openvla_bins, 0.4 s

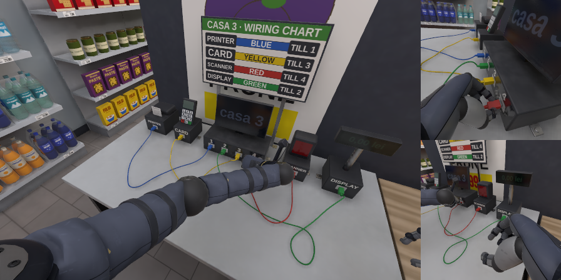R 454 250 408, -62 45 65, 21 -70 68, 15, tips 14 26 124, 15 68 125, 7 43 74, -10 40 66, -21 39 59. L 185 98 799, 25 17 95, 92 26 -29, 2, tips 11 -37 123, 15 -62 126, 7 -45 62, -11 -43 56, -22 -42 51. Base. Head 22 40. Camera 631, 0 -77 -64

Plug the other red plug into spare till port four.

128 128 128 128 128 128 39 128 128 128 128 128 128 128 128 128 128 128 128 128 128 128 131 125 129 128 128 128 0 127 126 126 128 130 126 128 128 128 128 128 128 128 128 128 128 128 128 128 128
